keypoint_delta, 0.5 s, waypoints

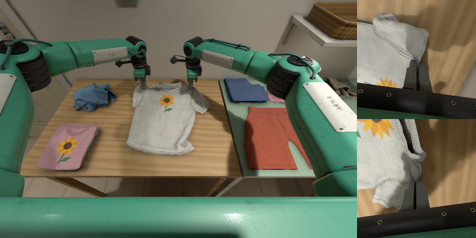R 64 517 605, -1 100 -1, 0 1 100, 2. L -182 515 609, -1 100 0, 0 0 100, 2. Base. Head 0 53. Camera 592, 0 80 60, 100 0 0

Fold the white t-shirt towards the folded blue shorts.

R499548540501499506501499497 L500547540499500497499500506 B500500500 E499500
